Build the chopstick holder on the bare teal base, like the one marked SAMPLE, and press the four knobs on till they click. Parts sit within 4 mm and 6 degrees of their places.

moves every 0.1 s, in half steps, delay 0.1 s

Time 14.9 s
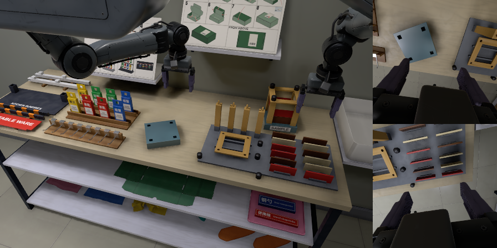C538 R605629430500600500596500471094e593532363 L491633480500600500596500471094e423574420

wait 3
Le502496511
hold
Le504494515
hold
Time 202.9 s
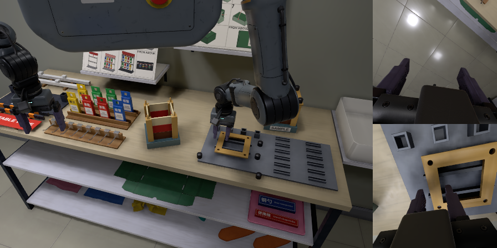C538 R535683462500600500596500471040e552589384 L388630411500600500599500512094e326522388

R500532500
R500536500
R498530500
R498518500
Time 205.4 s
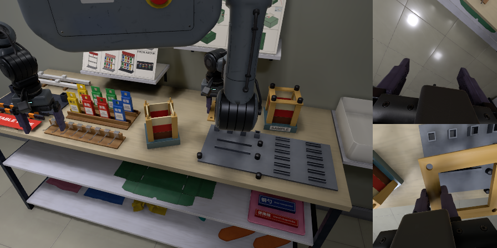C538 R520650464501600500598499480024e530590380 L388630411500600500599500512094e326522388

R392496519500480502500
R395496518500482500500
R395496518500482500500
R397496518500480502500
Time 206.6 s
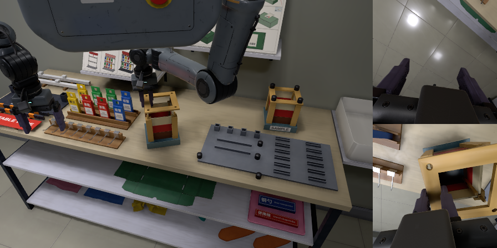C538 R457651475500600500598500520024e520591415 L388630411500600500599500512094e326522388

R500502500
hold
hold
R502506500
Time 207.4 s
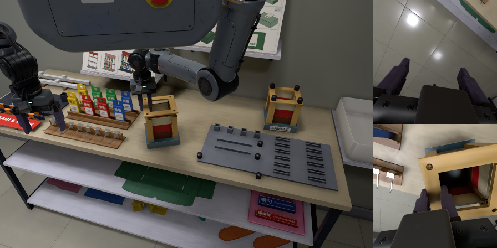C538 R457655475500600500598500520024e521590418 L388630411500600500599500512094e326522388

R500522498
R500514500
hold
hold
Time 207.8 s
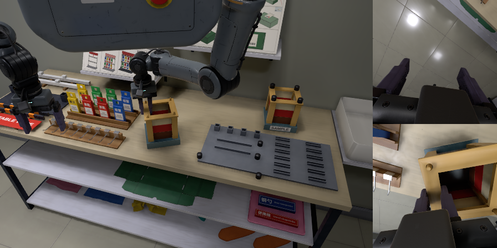C538 R457659475500600500598500520024e522590419 L388630411500600500599500512094e326522388

hold
R500500500
hold
hold
hold
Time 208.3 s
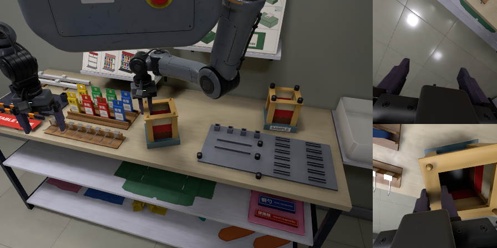C538 R457659475500600500598500520024e522590419 L388630411500600500599500512094e326522388

hold
R500500500500500500513
hold
hold
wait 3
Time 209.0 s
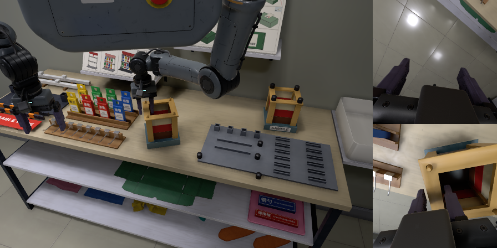C538 R457659475500600500598500520037e522590419 L388630411500600500599500512094e326522388

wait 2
R500474500
R505448497
R525440483
R553450470
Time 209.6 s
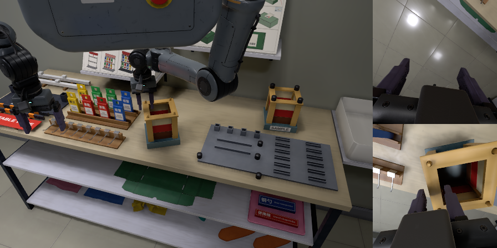C538 R459649474499600500598501520037e520591412 L388630411500600500599500512094e326522388

R576482457
R588512449
R594524444
R594524444
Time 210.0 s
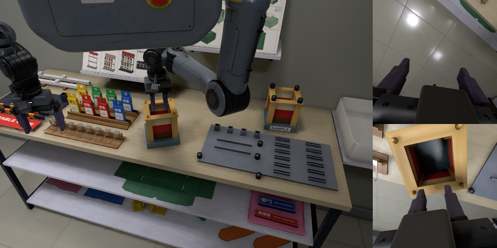C538 R477649463500600500598500520037e530592395 L388630411500600500599500512094e326522388

R591524446
R591524448
R593524448
R591528448
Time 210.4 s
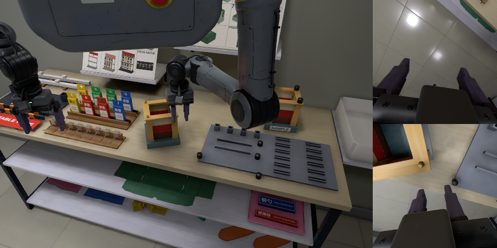C538 R498654451500600500598500520037e544589380 L388630411500600500599500512094e326522388

R579544453e595474482
R565564462
R538586478
R514596491
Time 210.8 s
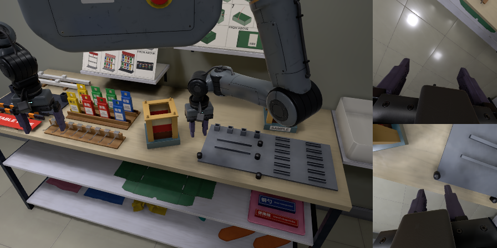C538 R511668443500600500598500520037e566583383 L389630411500600500599500512094e326522388

R502584499
R500562500
R500532500
hold
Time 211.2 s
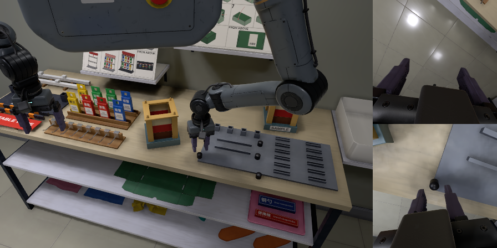C538 R512682443500600500598500520037e569584391 L388630411500600500599500512094e326522388

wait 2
R500500500
R500510500
R500528500
R498538500
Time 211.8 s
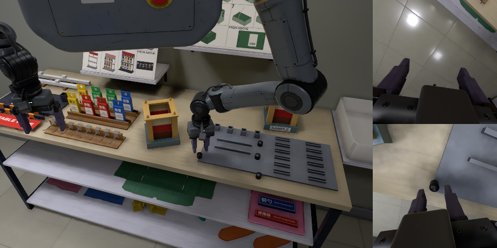C538 R512684443500600500598500520037e569584392 L388630411500600500599500512094e326522388

R498538500
R498528500
R498514500
hold
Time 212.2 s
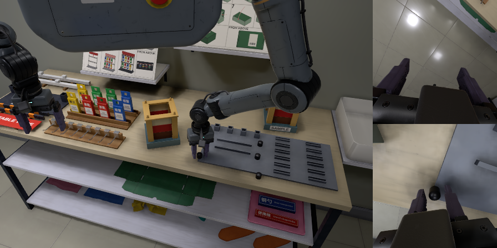C538 R511691443500600500598500520037e567585394 L388630411500600500599500512094e326522388

hold
hold
R502500499500500500463
hold
R500500500
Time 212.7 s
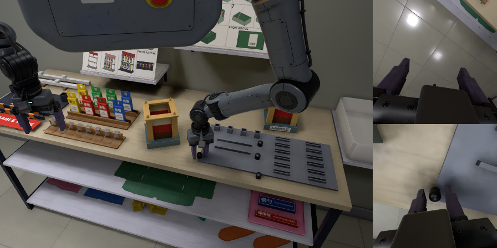C538 R512691442500600500598500520037e567585394 L388630411500600500599500512094e326522388

hold
hold
hold
hold
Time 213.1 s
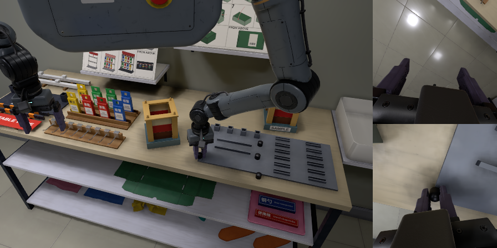C538 R512691443500600500598500520020e567585394 L388630411500600500599500512094e326522388

hold
R500484500
R500460500
R500434500
R498412500
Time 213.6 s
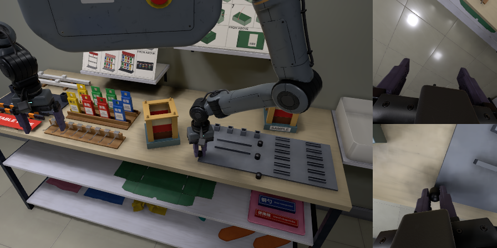C538 R512685443500600500598500520020e569584390 L388630411500600500599500512094e326522388

R498400501
R494396507
R486408525
R471430551
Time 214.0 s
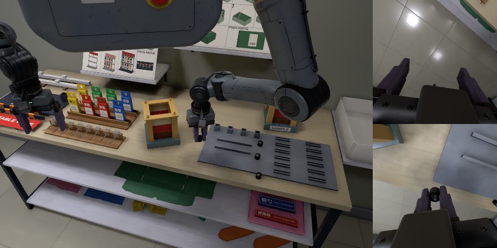C538 R510661445499600500598501520020e558585378 L389630411500600500599500512094e326522388

R458450572
R449468584
R445478590
R447480592
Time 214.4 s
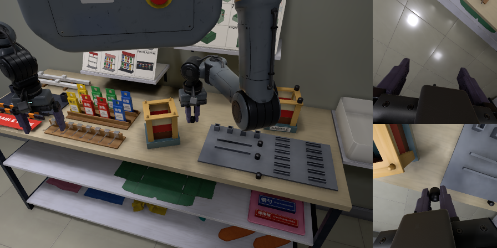C538 R501654460500600500598500520020e534591386 L388630411500600500599500512094e326522388

R445478590
R446478588e451502591
R446480588
R448480588
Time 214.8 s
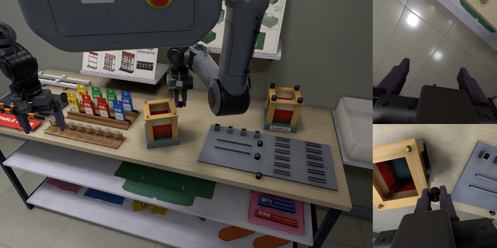C538 R489649480500600500598500520020e523592406 L388630411500600500599500512094e326522388

R456492572
R470512546
R489520522
hold
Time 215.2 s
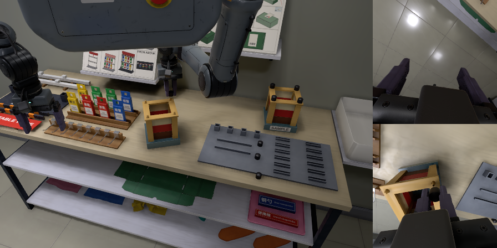C538 R481649493500600500598500520020e522590420 L388630411500600500599500512094e326522388

R498502500
R498500500
hold
R500502500
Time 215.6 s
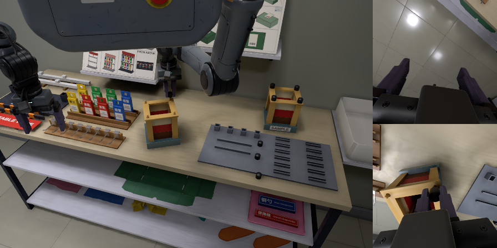C538 R481650494500600500598500520020e523590420 L388630411500600500599500512094e326522388

R500508500
R500512500
R500514500
R500512500
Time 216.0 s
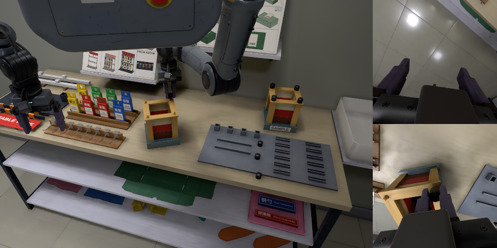C538 R481652494500600500598500520020e524590421 L388630411500600500599500512094e326522388

hold
hold
hold
R500508498
R500518498
